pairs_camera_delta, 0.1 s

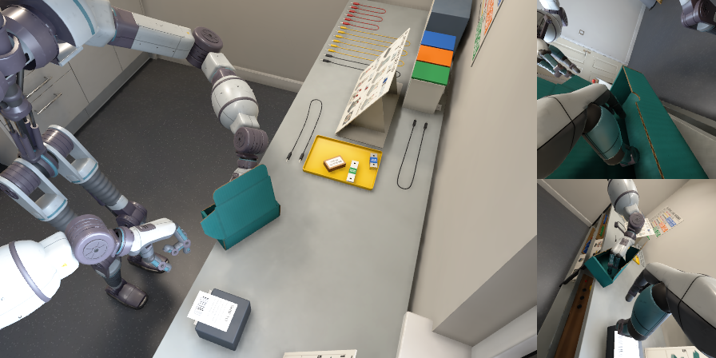R -244 204 1006, 31 71 63, 68 -63 37, 26, tips 21 26 153, 22 90 155, 9 54 93. L -71 125 1253, 36 83 42, 73 -53 43, 45, tips 21 -13 153, 21 -103 155, 9 -54 93. Base. Camera 1878, -1 -61 -79

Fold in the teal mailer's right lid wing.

R: position x=+0 y=+0 z=+1 rotation rx=+0.0 ry=+0.0 rz=+0.0 grip=+1 thumb thumb_x=+0 thumb_y=+0 thumb_z=+0 index index_x=+0 index_y=+0 index_z=+0 middle middle_x=+0 middle_y=+0 middle_z=+0 | L: position x=-1 y=+7 z=-4 rotation rx=-2.0 ry=+5.2 rz=+2.2 grip=-1 thumb thumb_x=+0 thumb_y=+0 thumb_z=+0 index index_x=+0 index_y=+1 index_z=+0 middle middle_x=+0 middle_y=+0 middle_z=-1 | base forward=+0 left=+0 turn_left=+0.0
